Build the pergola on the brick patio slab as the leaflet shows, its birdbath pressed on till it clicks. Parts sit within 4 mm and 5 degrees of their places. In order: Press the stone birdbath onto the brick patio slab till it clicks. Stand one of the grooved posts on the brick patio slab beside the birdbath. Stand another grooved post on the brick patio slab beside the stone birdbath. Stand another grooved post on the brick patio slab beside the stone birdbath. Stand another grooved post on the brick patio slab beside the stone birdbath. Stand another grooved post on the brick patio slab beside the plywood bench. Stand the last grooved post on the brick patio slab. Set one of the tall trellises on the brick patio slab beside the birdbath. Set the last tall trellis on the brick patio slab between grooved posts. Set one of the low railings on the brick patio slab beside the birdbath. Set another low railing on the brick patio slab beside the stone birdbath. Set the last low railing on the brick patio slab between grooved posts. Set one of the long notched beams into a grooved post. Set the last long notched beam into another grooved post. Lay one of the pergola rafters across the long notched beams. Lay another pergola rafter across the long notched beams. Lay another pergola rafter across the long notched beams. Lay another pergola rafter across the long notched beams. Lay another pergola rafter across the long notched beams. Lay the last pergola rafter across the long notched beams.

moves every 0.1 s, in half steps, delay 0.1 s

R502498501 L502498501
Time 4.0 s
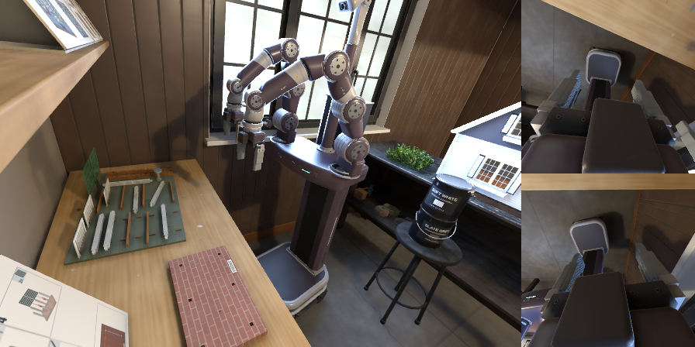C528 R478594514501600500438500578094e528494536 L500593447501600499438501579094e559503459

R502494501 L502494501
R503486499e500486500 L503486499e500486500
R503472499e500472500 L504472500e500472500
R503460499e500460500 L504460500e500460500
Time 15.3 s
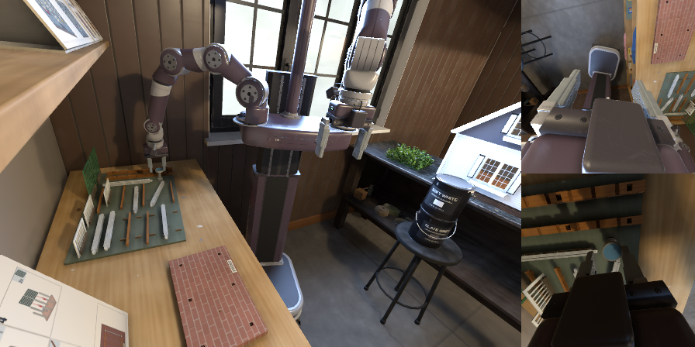C528 R394637496494599512588500547046e426516484 L557553389501600500401501486094e577463446

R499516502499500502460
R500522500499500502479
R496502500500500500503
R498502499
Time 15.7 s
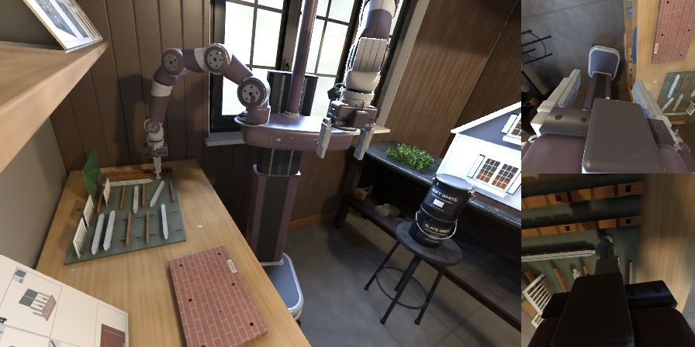C528 R395637496494599512588499547000e426516484 L558554389501600500401501486094e577463446

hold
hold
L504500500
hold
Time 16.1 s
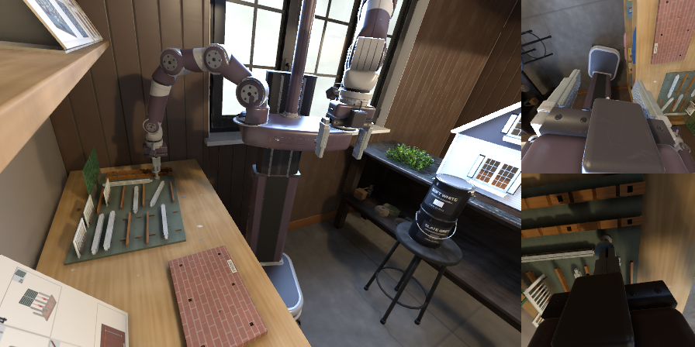C528 R394637496495599512588499547003e426516484 L557554389501600500401501486094e577463446

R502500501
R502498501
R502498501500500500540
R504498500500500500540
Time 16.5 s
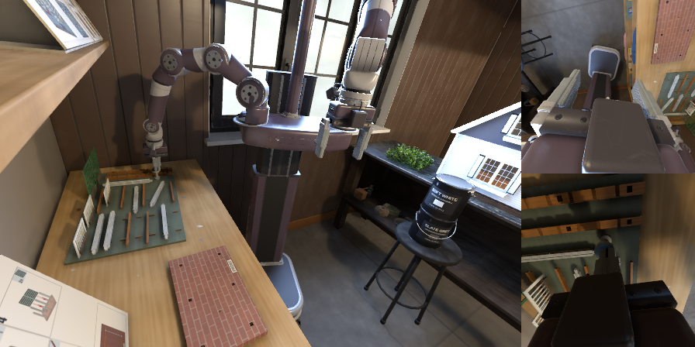C528 R394637496495599512588499547002e426516484 L557554389501600500401501486094e577463446

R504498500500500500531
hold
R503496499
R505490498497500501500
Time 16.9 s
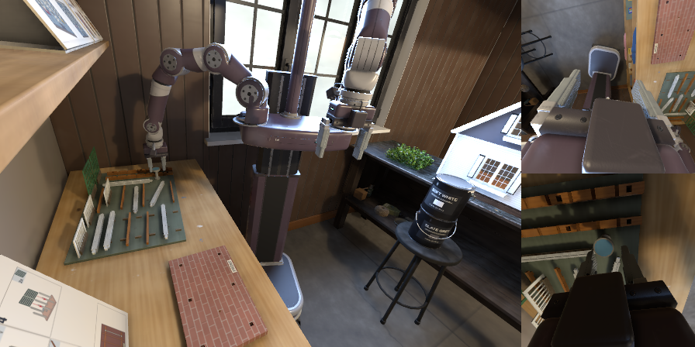C528 R394637496495599512588499547045e426516484 L557554389501600500401501486094e577463446

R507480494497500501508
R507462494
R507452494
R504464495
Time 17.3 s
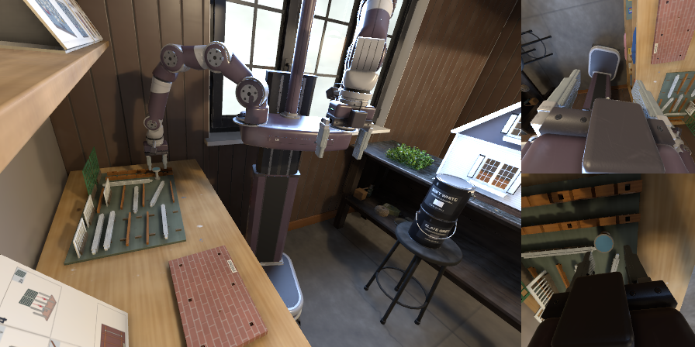C528 R395631495494599511588500547053e428509483 L557554389501600500401501486094e577463446

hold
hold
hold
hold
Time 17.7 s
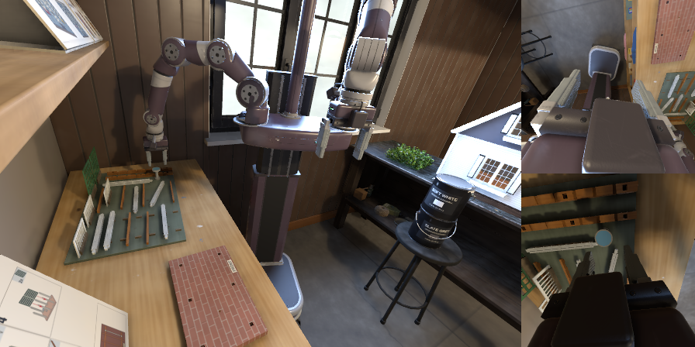C528 R395628495494599511588500547053e428508483 L557554389501600500401501486094e577463446

R496512509500500500493
R488528516
R487536518
R488534516
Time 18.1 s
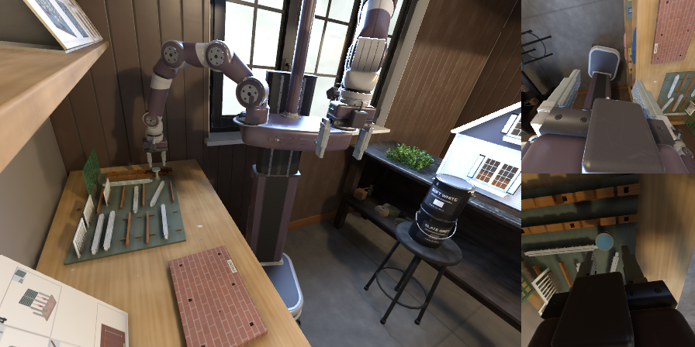C528 R394632497495599511588499547046e426513485 L557554389501600500401501486094e577463446

R492532512501500503500
R497530507
R501518503
hold
